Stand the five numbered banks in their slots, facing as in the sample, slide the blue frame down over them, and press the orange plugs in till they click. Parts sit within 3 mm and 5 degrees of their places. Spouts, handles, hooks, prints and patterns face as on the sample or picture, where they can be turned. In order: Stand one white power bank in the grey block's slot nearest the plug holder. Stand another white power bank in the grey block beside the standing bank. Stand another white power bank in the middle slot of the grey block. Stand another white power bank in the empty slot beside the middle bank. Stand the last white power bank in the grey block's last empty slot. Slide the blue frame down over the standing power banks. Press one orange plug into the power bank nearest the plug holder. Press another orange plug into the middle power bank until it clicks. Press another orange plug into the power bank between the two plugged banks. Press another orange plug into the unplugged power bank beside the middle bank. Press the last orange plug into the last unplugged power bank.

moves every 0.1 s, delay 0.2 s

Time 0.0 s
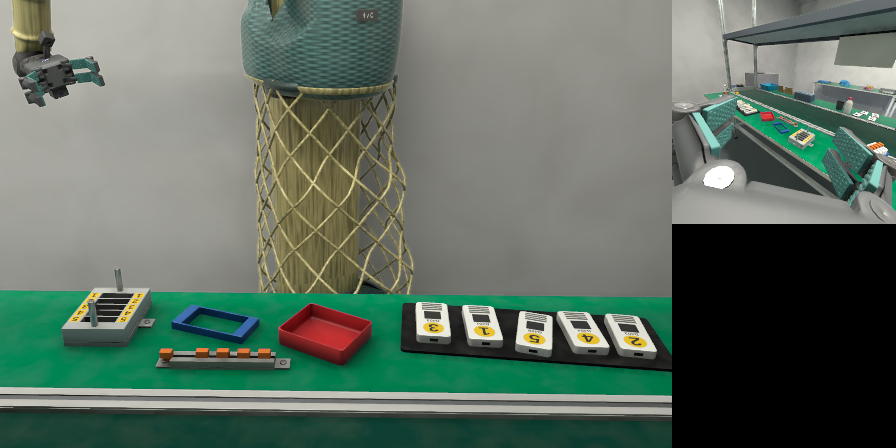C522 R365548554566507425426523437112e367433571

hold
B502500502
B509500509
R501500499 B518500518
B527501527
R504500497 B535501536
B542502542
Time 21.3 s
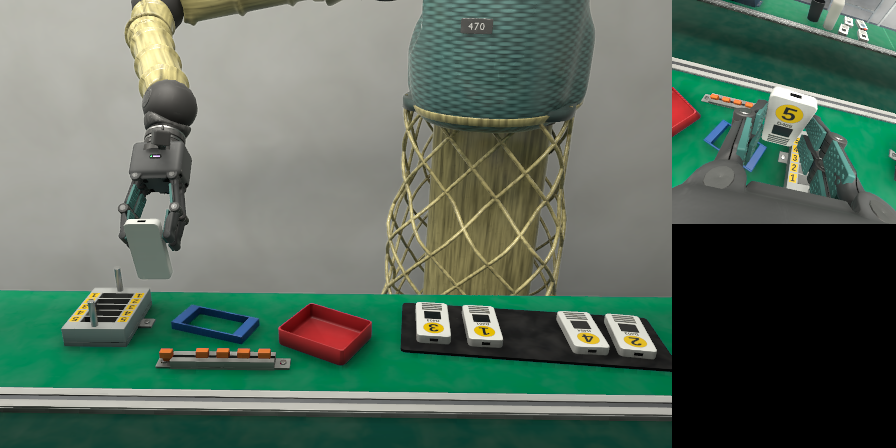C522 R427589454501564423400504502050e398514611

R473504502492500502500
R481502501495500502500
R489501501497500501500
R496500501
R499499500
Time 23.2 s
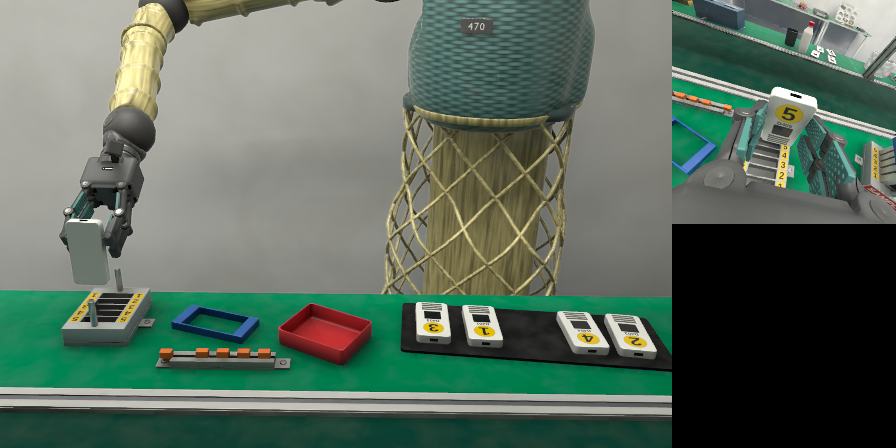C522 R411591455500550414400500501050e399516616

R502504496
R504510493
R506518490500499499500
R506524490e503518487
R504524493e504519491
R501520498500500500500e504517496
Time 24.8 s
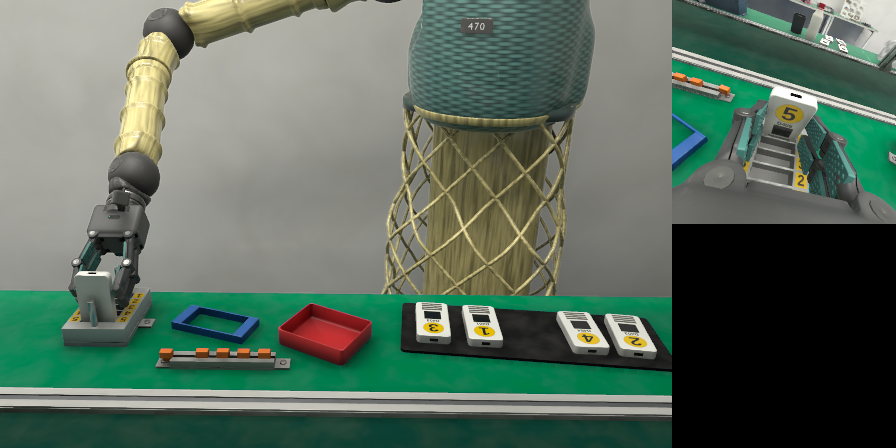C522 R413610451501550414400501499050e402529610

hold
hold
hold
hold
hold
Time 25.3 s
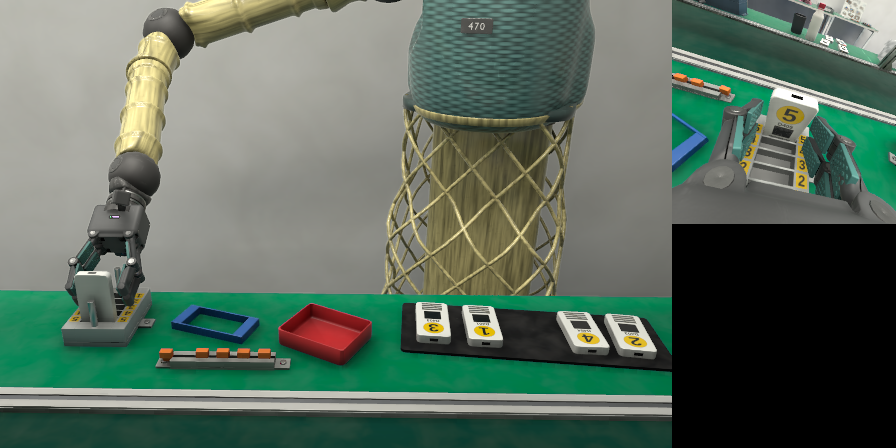C522 R413610451501550414400501499063e402529610

R501494505
R501488511
R502483516501500500500
R507480517502500500500
R520479514505500500500
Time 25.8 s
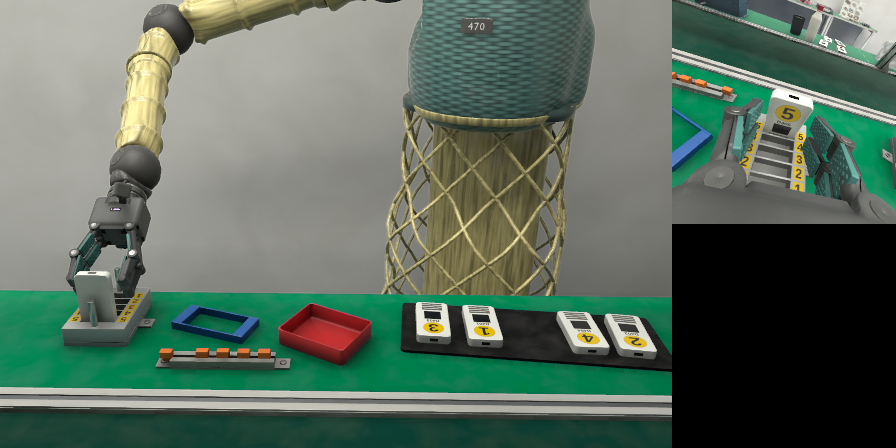C522 R413606455501551414400501500063e401525614

R535483509508500499500
R546486501511500499500e497491490
R553489497513499499493e498498481
R556492494514499499500e499503472
R555494492514500500500e500507466
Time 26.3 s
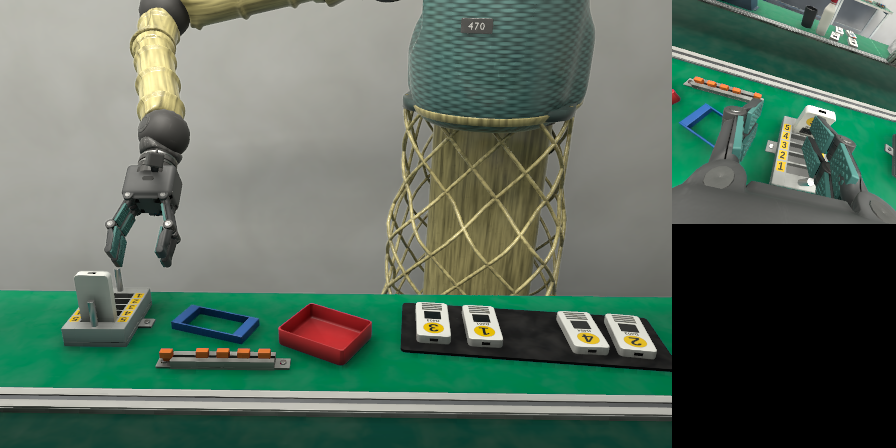C522 R432597459501564423400502500063e399518612

R556496491514500500500e502510460
R556498492514500499500e504511456
R556499492514500499500e506512452
R556499492514500499500e508512449
R555499492514500499500e511511447
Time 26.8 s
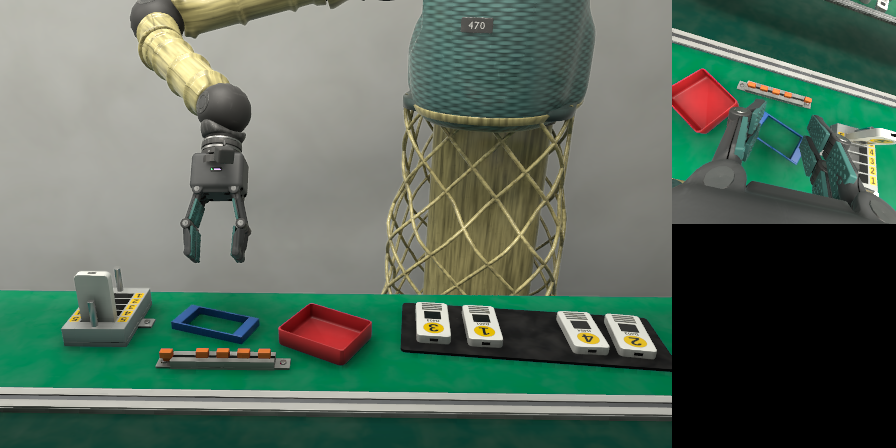C522 R465595455502583444400503501056e401523590

R556500492514500499500e514510444
R555501492514500499500e518511443
R555502492514500500500e521511442
R554501492513501500500e525510442
R555501492513501499500e528510444
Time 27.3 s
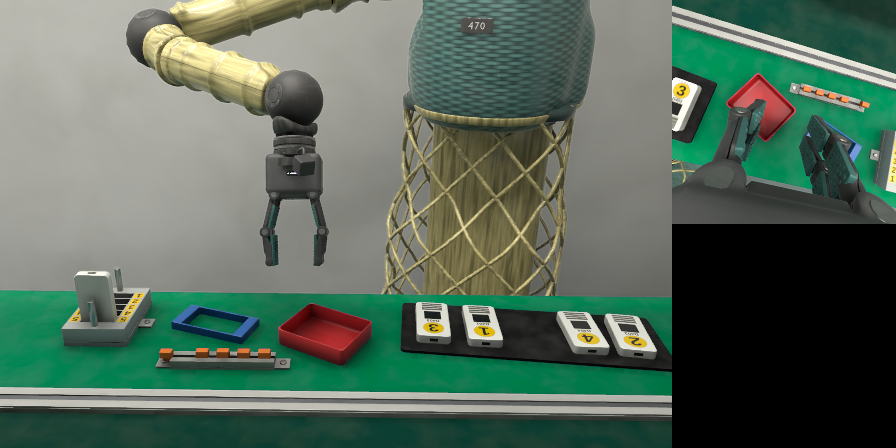C522 R492595451502594465400503502056e409529560

R555502492513500499500e531508445
R555502493514500500500e534507445
R554503493514500500500e537508448
R554503493513500499500e540509452
R554503493513500499500e543508454
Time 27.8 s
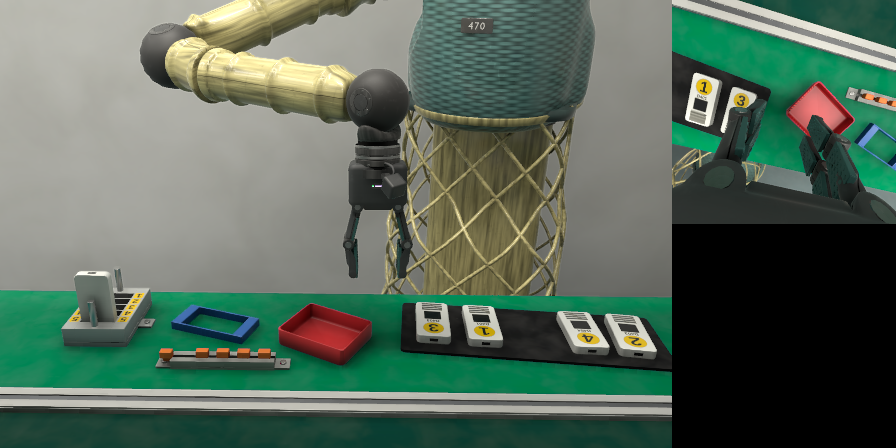C522 R522597448502600490400502504056e427534530

R554504493513501500500e545508456
R554505493513501500500e548509459
R554504493513500499500e550510462
R554505493513500499500e552510466
R553507493513500500500e554510469
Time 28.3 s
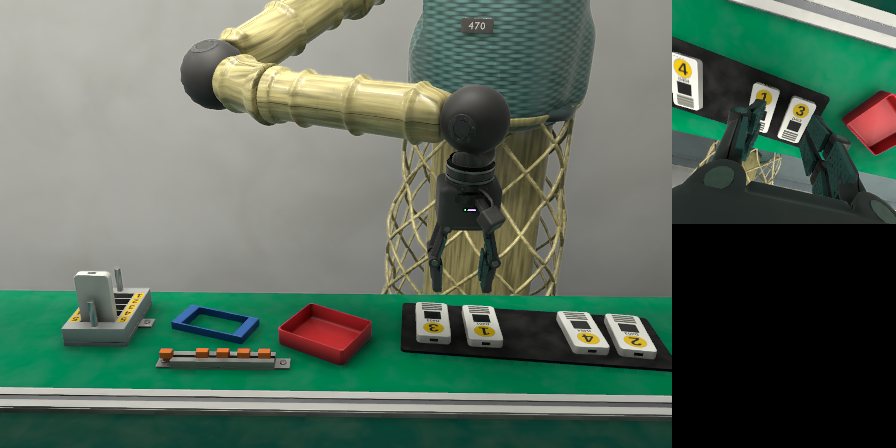C522 R552599444503599516400502505056e453539506

R553509493513500500500e556510472
R552512494512500500500e555508475
R548512494511501499500e550495475
R542510495510501499500e545493479
R533508495508500500500
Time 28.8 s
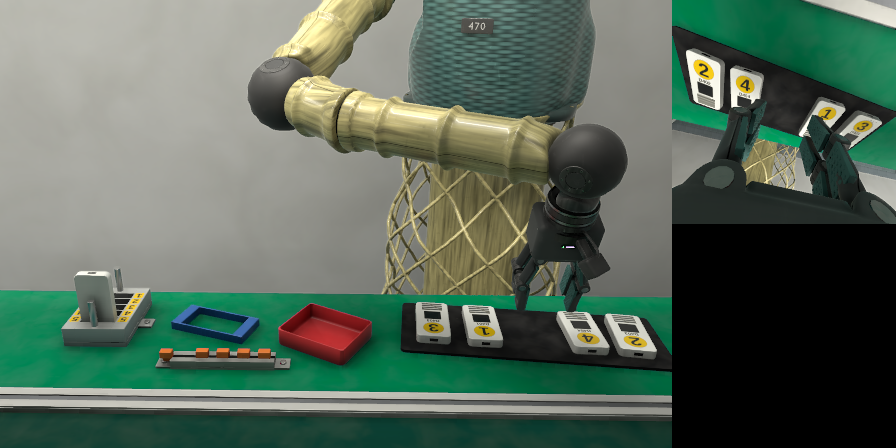C522 R583605440503591542400500506056e483542490

R526507497506500500500
R518504498
R510503499501500500500
R504502500501500500500
R501501500
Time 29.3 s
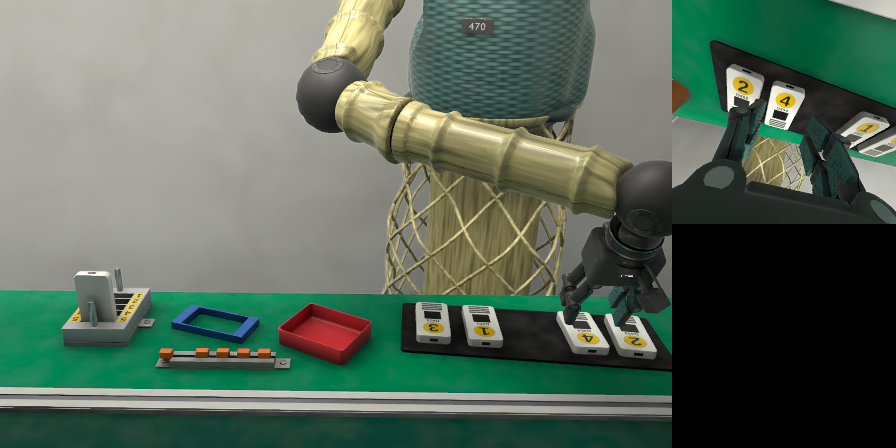C522 R594608439502587550400499506056e499542486

hold
hold
hold
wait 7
R499507504
R499515508
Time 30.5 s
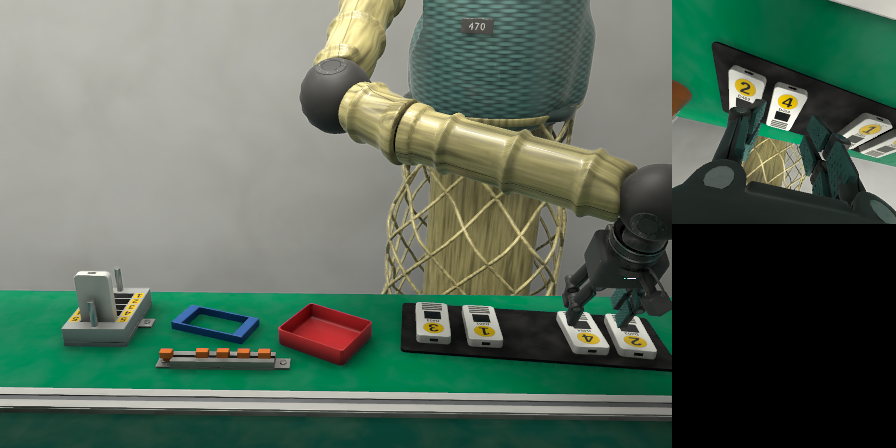C522 R594608439503587550400500506056e499542486

R500520511
R500521512
R500517510
R501511507
R501506504
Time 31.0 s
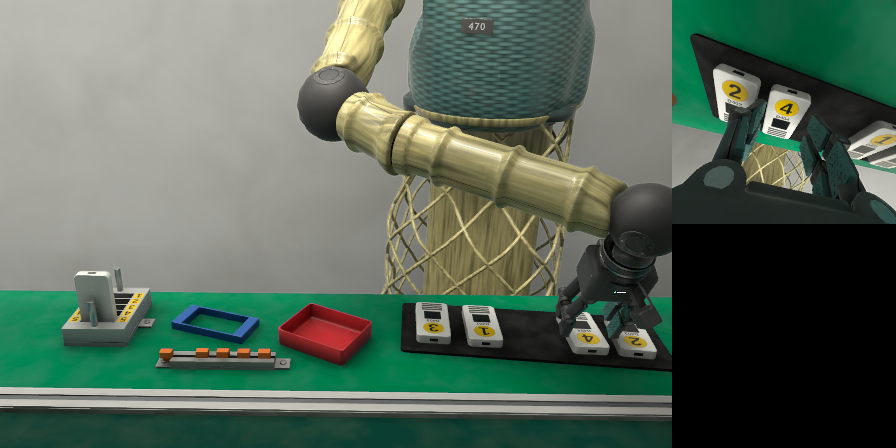C522 R593618444502587550400499506056e498547488

hold
hold
R500500500500500500484
hold
hold
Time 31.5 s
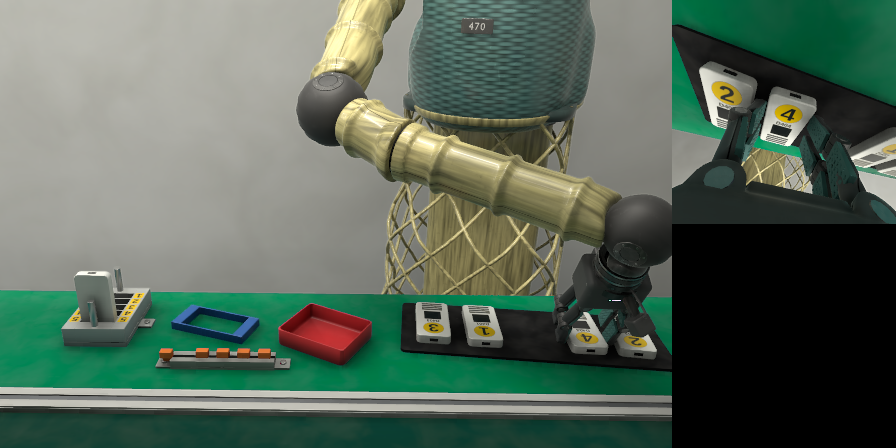C522 R594619445503587550400500506056e498548489

hold
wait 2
R500493500
R499485500e496497500
R496479500499500500500
R489477501497500500500
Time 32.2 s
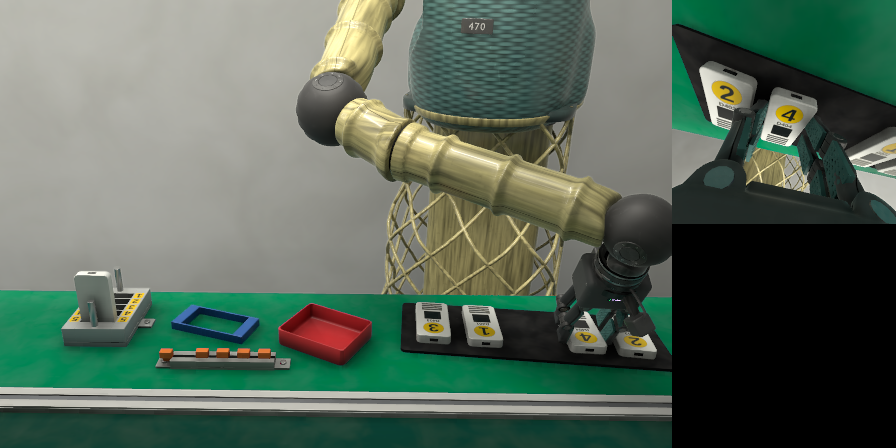C522 R593618445503587550400500506050e497548489

R475476502494499500500
R461477503491499500500
R453480503489500500500e446486516
R450483504488500500500e445487520
R449485504488500500500e446486523
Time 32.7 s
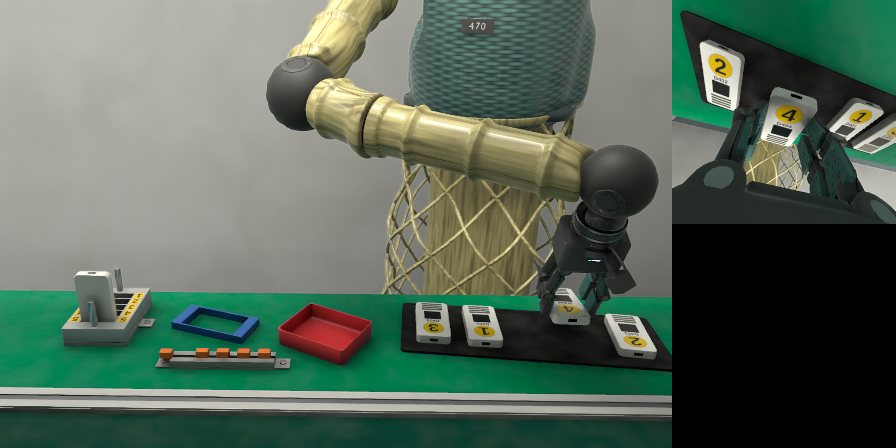C522 R577605446502593536400500505050e476540493

R448486504488500500500e447486526
R449489505488499501500e450487528
R448490505488499501500e452487531
R448491505488500500500e452488536
R448491505487500500500e454488539
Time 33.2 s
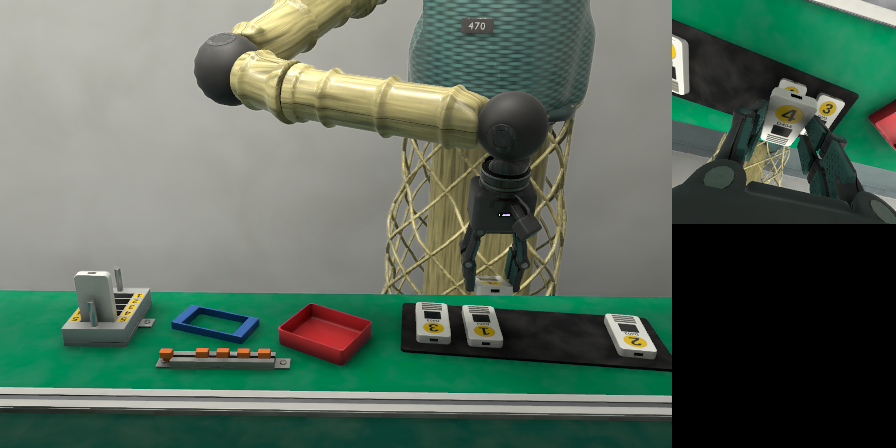C522 R552599448502599515400501504050e447533508

R448492506487500501500e457487540
R447492506488500501500e459490544
R448493506488499501500
R447494506487499501500
R447494506487500501500
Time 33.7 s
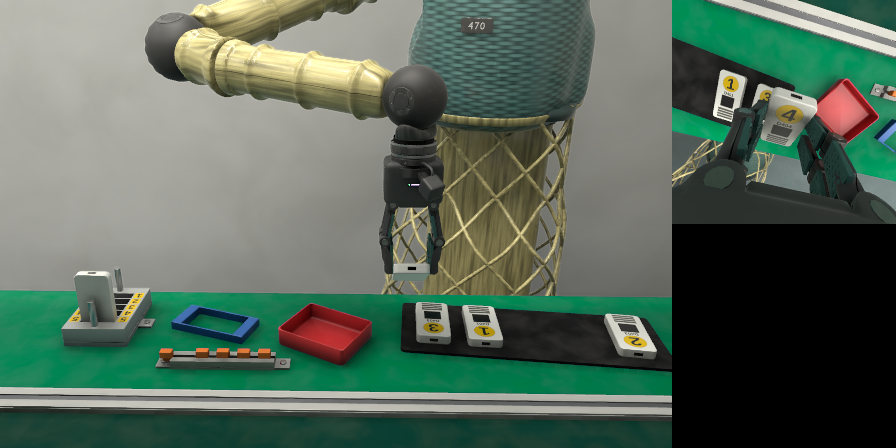C522 R522594451502599490400502503050e423527532

R448494506487500500500e470493554
R448494506487500500500e473495557
R447495506487500501500e476493557
R447495506487500501500e479492557
R447495506487500501500
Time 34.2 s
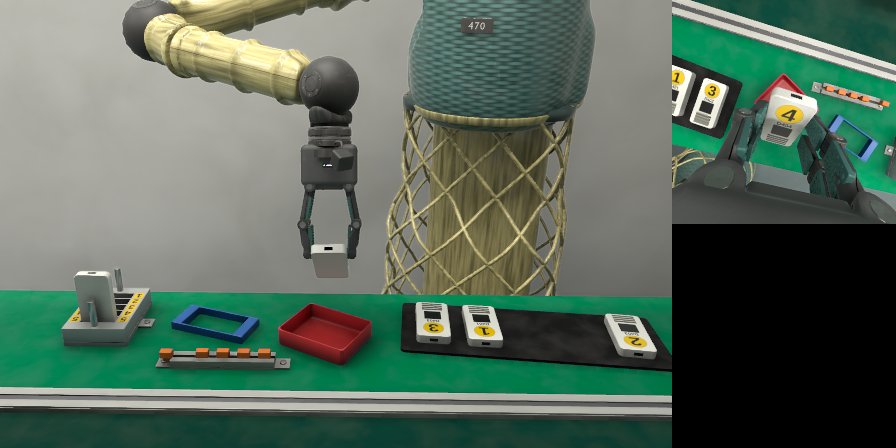C522 R493591454502594466400502502050e407522562

R447495506486500501500
R448496506486499501500
R448496506487499501500
R447497505487500501500e495493548
R447498504486500501500
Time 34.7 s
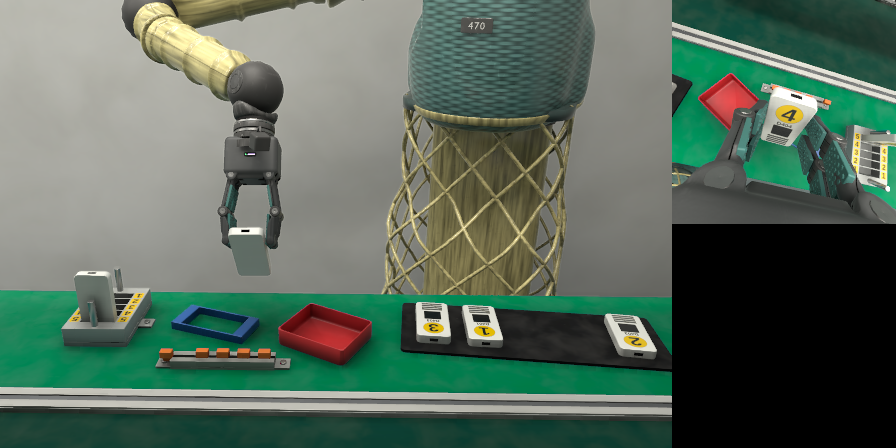C522 R461589457501581441400501500050e399515592

R446499503486500501500
R447501502487500501500
R448504501487500501500
R453505500488500500500
R458504500489500500500
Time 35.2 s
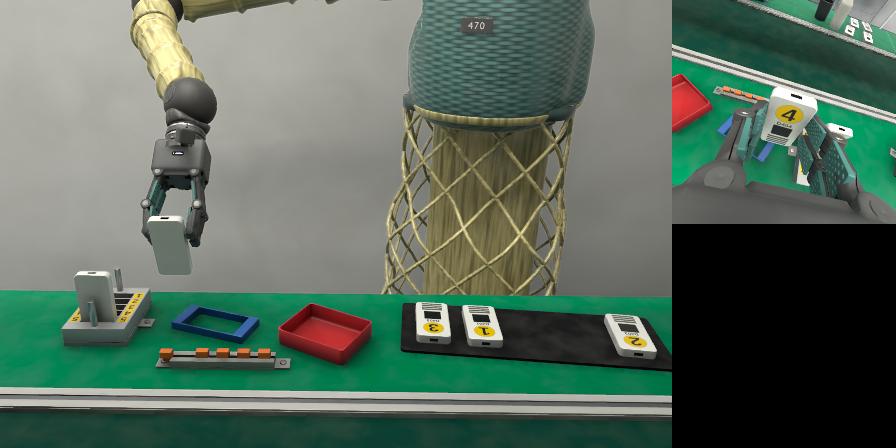C522 R431590458501563423400500499050e398512612

R466504500491501501500
R474503499493501501500
R483502499496500500500
R490500499497500500500
R496499499
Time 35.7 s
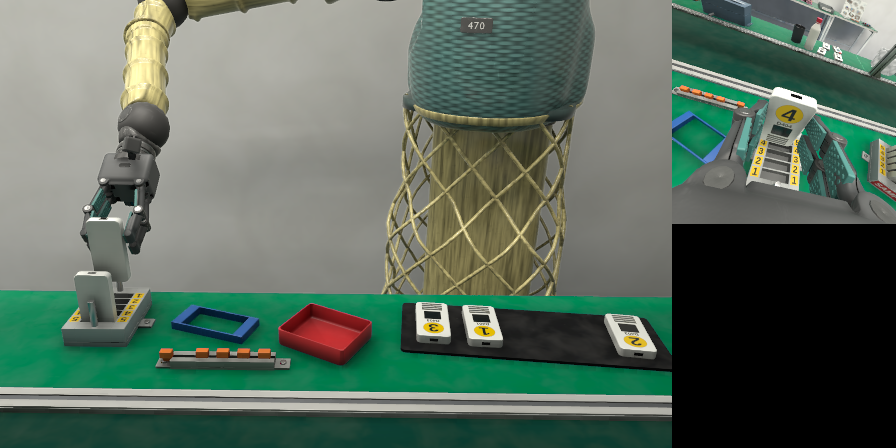C522 R415592458501552414400500499050e399513617

hold
hold
R501499500
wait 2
R501498500
hold
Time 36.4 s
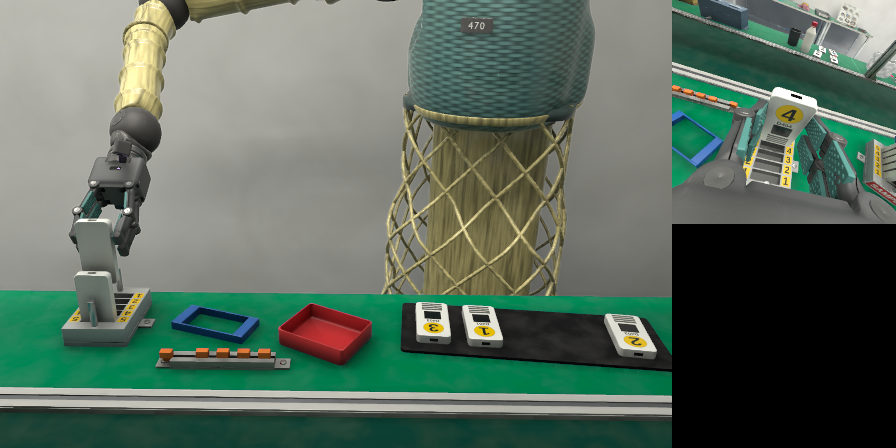C522 R413592458501550414400500499050e399514618

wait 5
R501507497
R501516494500500501500e502515494
R500524494e504523493
R499528497500500501500e504521494
R500524499e504518496
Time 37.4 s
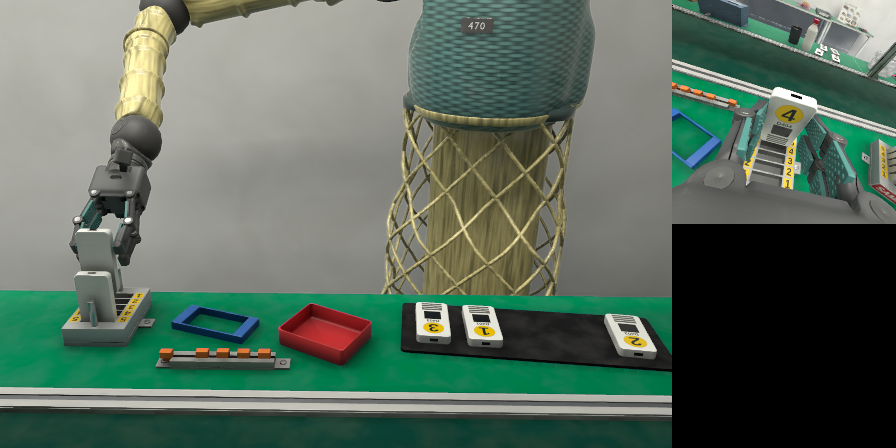C522 R413600456500550414400499499050e400519615

R501519500
R501515501
R501512500
R501507500
hold
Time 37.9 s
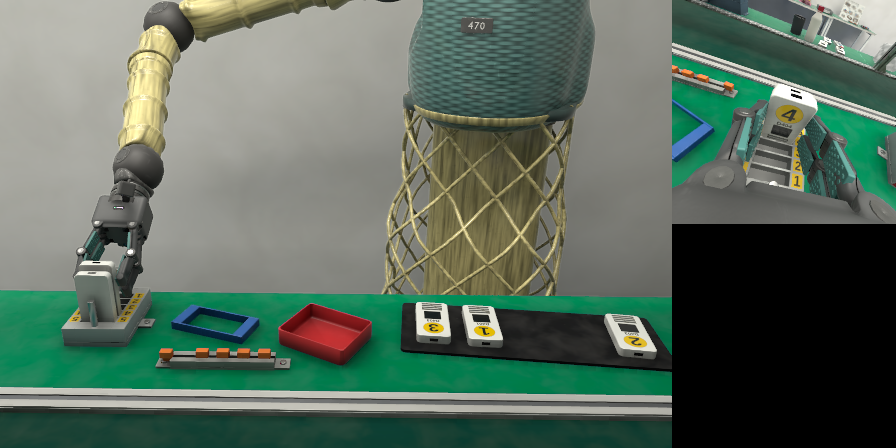C522 R413610456500550414400499499050e402527614

hold
R501499500500500500513
hold
hold
hold
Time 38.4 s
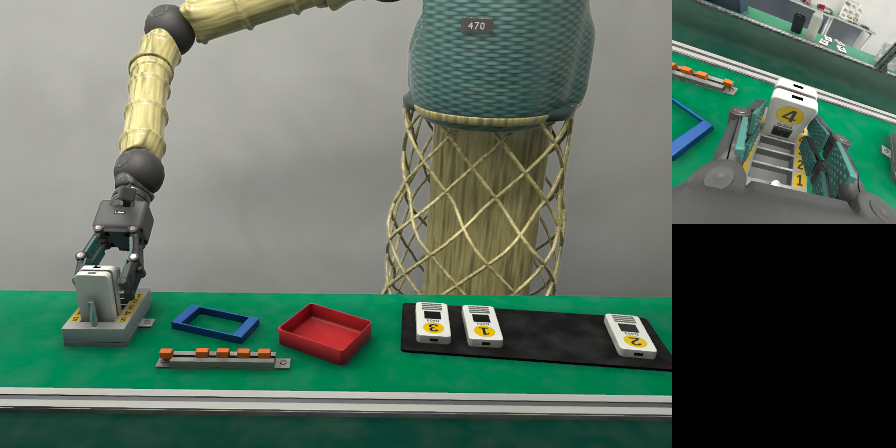C522 R413610456500550414400499499063e402528614

hold
hold
hold
R500494505
R501489511
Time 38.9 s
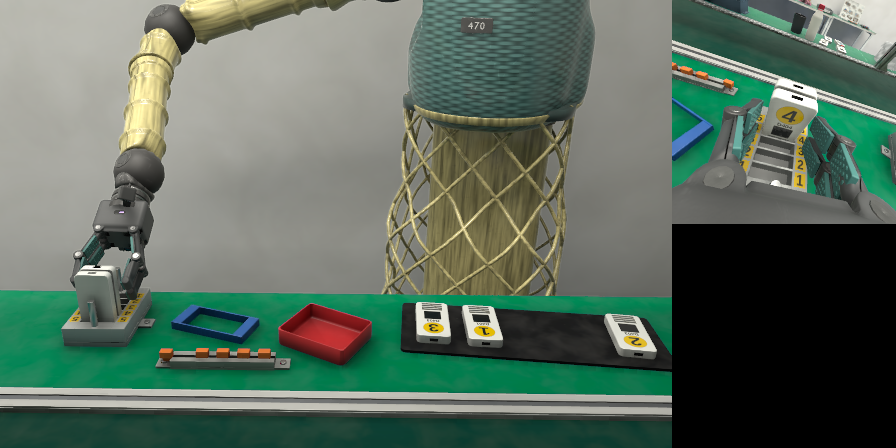C522 R413610456500550414400499499064e402528614

R502482516
R507478518502500500500
R516479514506500500500e495475508
R527481508510500499500e496481500
R540485501514500498500e496487489
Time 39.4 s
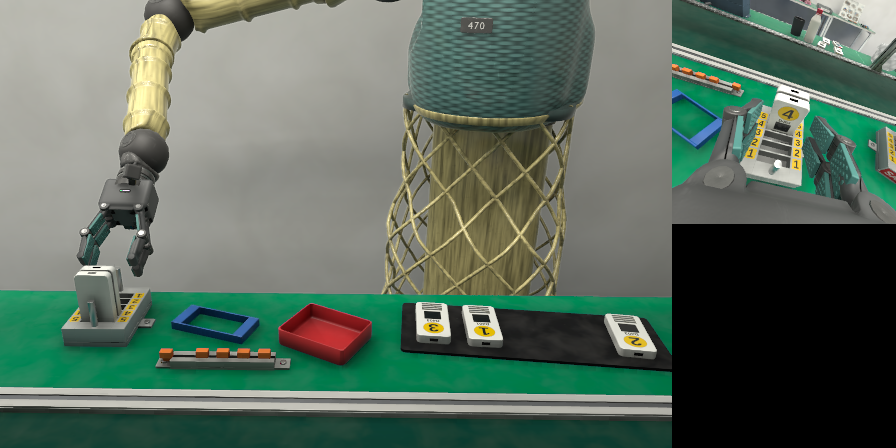C522 R416601463500553416400499500064e400518620

R549487495517500498497e496492475
R553491492519500498500e497499465
R553495491519500498500e499506459
R554497490519500498500
R553498490519501498500
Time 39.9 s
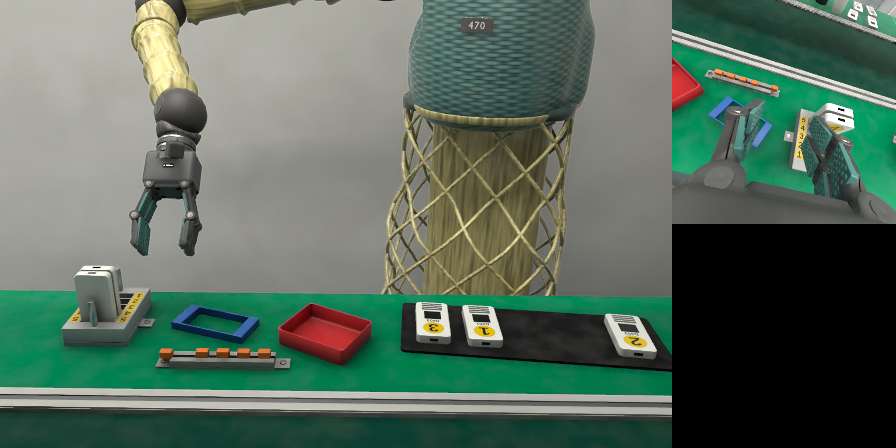C522 R440595462501576435400502501061e399516607

R553499490520501499500
R554501490520500499500e509511439
R554501490519500498500e513512438
R554502490519501498500e517511435
R553503490519501499500e520507434
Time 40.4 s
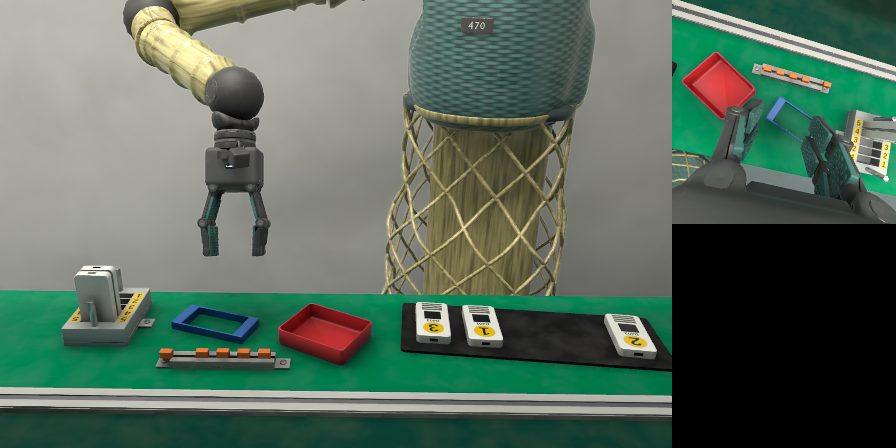C522 R468595457502594466400504503061e402521577

R553503490519501499500e524507435
R553503490519501499500e528509437
R552504490519501499500e532510439
R552505491519501499500e536510441
R552506491519501500500e539511444
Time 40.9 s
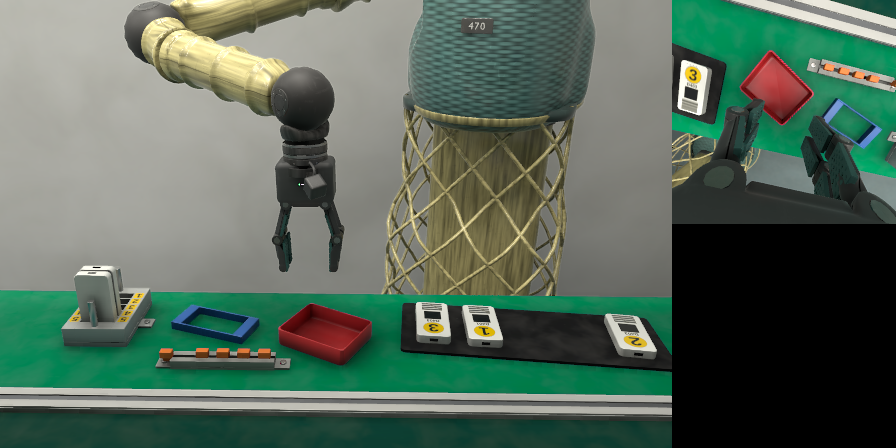C522 R500597452504600505400503507061e416525542

R552508491518501500500e542511447
R551510491518501499500e544512452
R546512492517501499500e544515459
R540514493514501500500e541516467
R533513495511500500500
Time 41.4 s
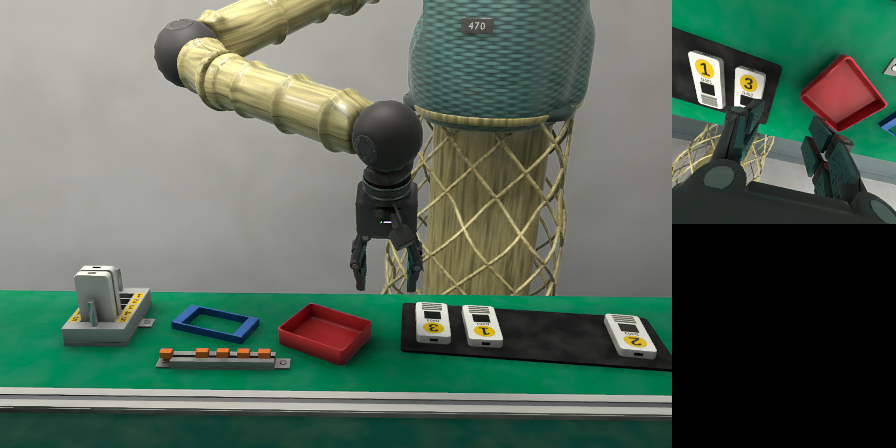C522 R524602448504594535400501509061e439532515

R526510496509500499500e527503478
R518506497506500500500e518495483
R511503498503500500500e511492488
R505501499e504495495
Re501498498
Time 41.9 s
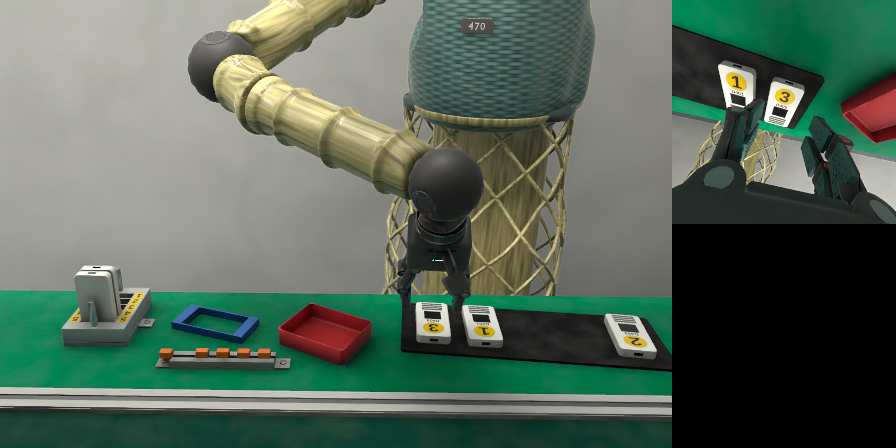C522 R537607445504587549400500510061e453533504

R500500500500500500500
hold
hold
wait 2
R499500500
hold
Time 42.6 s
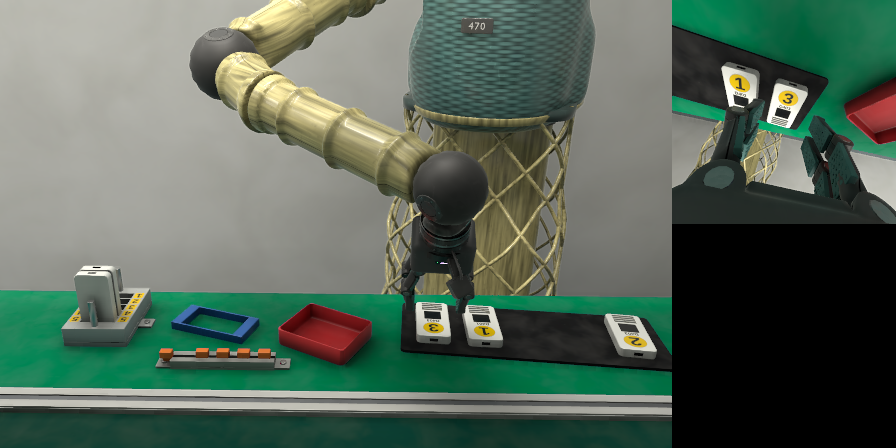C522 R537607446505587550400500510061e453533503

hold
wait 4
R502508503
R503517506
R502523509
R502523511
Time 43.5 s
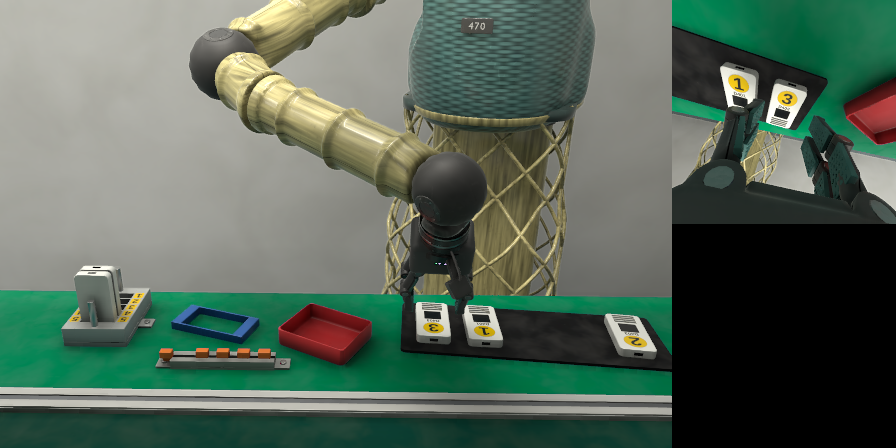C522 R538611447505587550400500510060e454535504

R502519511
R501512507
R500506503
hold
hold
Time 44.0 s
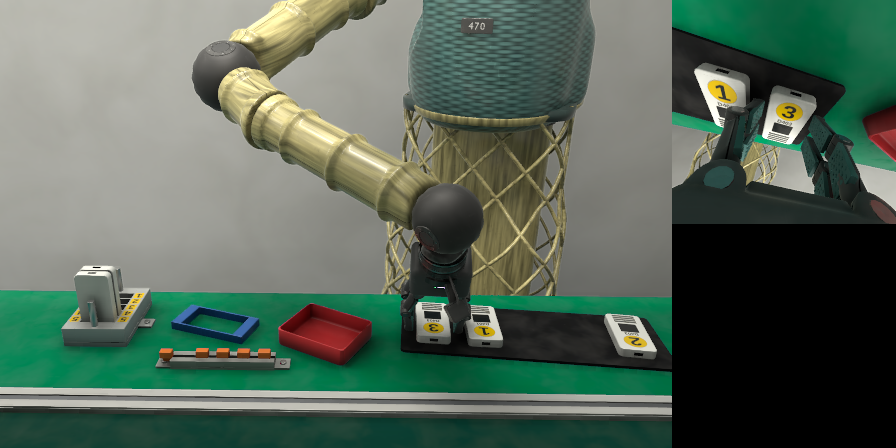C522 R538619451505587550400500510061e453538506

R501500501500500500480
hold
hold
hold
hold
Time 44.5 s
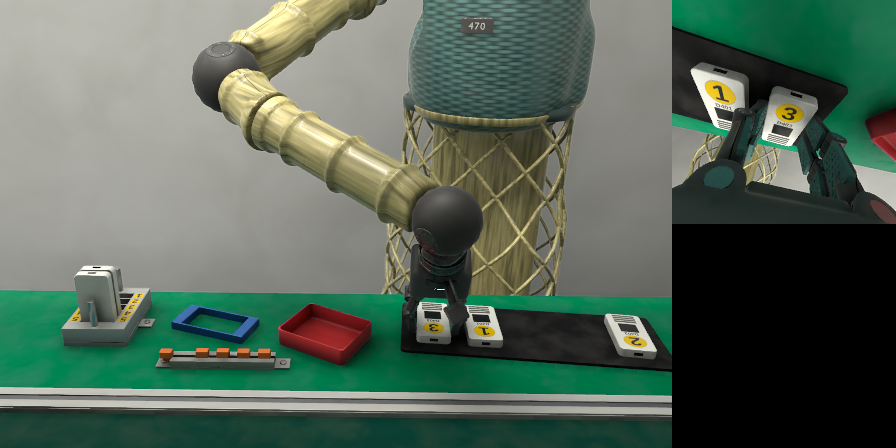C522 R538620451505587550400500510050e453539506

hold
R500492500
R499484500
R494476500498500500500e490490503
R487472501495500500500e481486509
R472471502490499500500e468481519
R458474504486499500500e457478530
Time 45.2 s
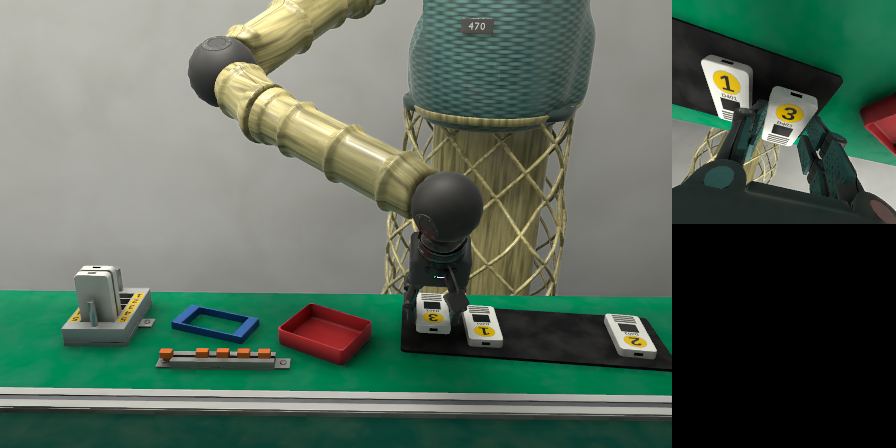C522 R536612451504588547400500509050e448534508

R450477506483500500500e451478540
R448479506482500501500e452480546
R448483506482499501500e456482549
R447486506481499501500e459484553
R447489508481499501500e462486557
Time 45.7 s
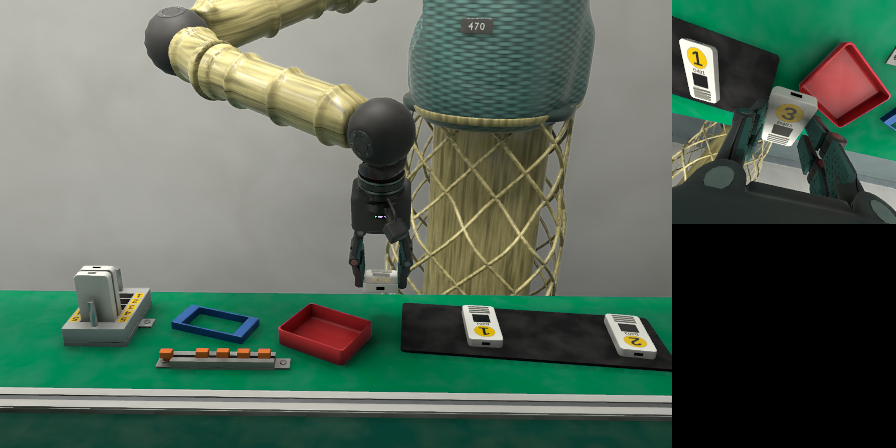C522 R509598454503599515400502507050e423522530

R446489508481499501500e465490562
R447490508481499501500
R447491508481499501500
R447491508481499501500
R447492508481499501500e482492567
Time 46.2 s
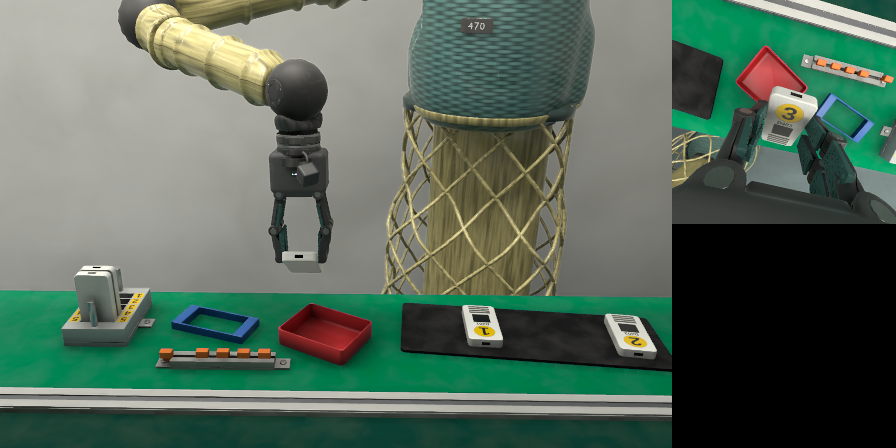C522 R482593457502598482400503505050e405516564

R447493508481499501500e487495566
R446494508481499501500
R447494507480500501500
R447495506480500502500
R447497505481500502500
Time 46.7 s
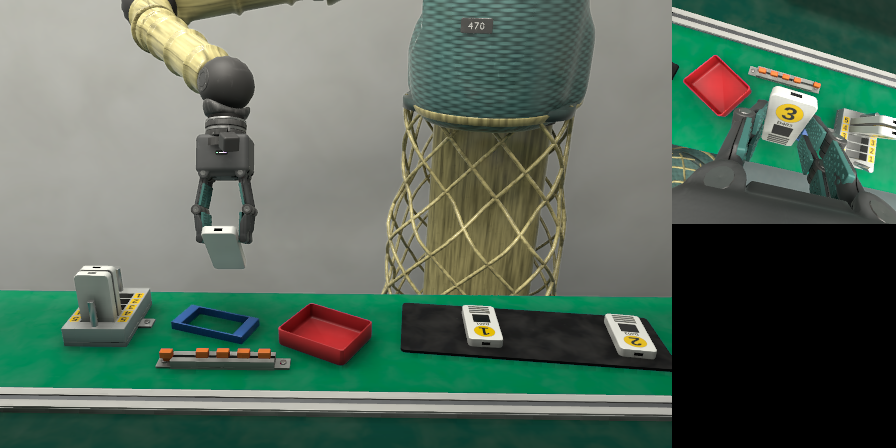C522 R450589462502583445400503501050e398511599

R446500503481500502500
R450503501482499501500e503501532
R454506500483500501500
R462507499486501501500
R472506499490500501500
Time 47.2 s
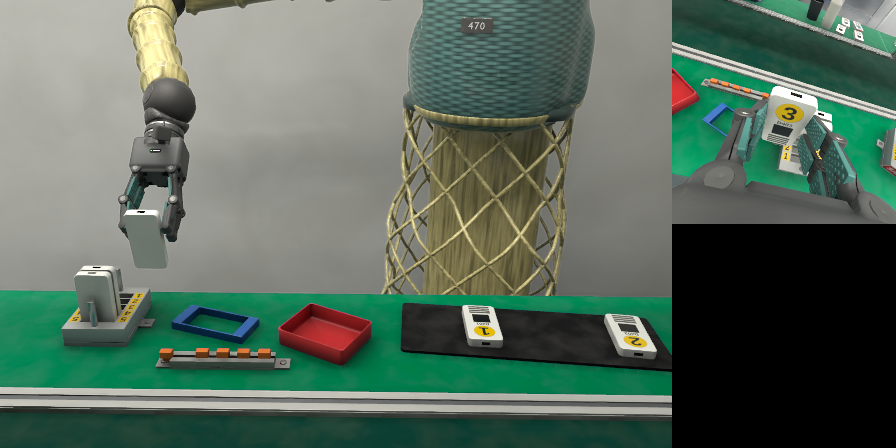C522 R422590463501560420400501499050e399510619

R482504498493500501500
R489502498496500501500
R495500499
R499499500499501500500
hold
